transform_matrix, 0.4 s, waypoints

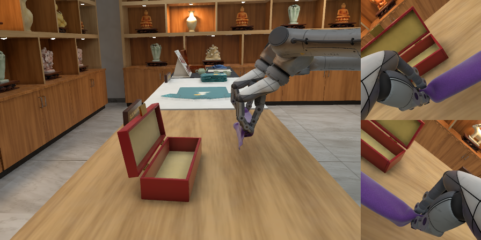R 730 -20 921, 0 0 -100, 100 -3 0, 0, tips 17 41 135, 24 56 136, 7 55 136, -11 51 132. L 735 197 920, 0 0 -100, -100 3 0, 0, tips 18 -49 134, 25 -64 136, 6 -50 135, -11 -51 132. Base. Camera 854 1059 1165, 9 -96 -25, -100 -9 -3
right matrix: 0.027 1.000 0.003 0.730 1.000 -0.027 -0.004 -0.020 -0.004 0.003 -1.000 0.921; gripper: 0.000; thumb: 0.017 0.041 0.135; index: 0.024 0.056 0.136; middle: 0.007 0.055 0.136; ring: -0.011 0.051 0.132
left matrix: -0.031 -1.000 -0.002 0.735 -1.000 0.031 0.002 0.197 -0.002 0.002 -1.000 0.920; gripper: 0.000; thumb: 0.018 -0.049 0.134; index: 0.025 -0.064 0.136; middle: 0.006 -0.050 0.135; ring: -0.011 -0.051 0.132
base: 0.000 0.000 0.000

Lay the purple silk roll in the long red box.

right matrix: 0.027 1.000 0.003 0.730 1.000 -0.027 -0.004 -0.020 -0.003 0.003 -1.000 0.922; thumb: 0.020 0.065 0.126; index: 0.022 0.041 0.130; middle: 0.006 0.048 0.132; ring: -0.011 0.052 0.132
left matrix: -0.031 -1.000 -0.001 0.734 -1.000 0.031 0.001 0.197 -0.001 0.001 -1.000 0.921; thumb: 0.020 -0.068 0.126; index: 0.023 -0.050 0.130; middle: 0.006 -0.045 0.132
base: 0.005 0.006 -0.001
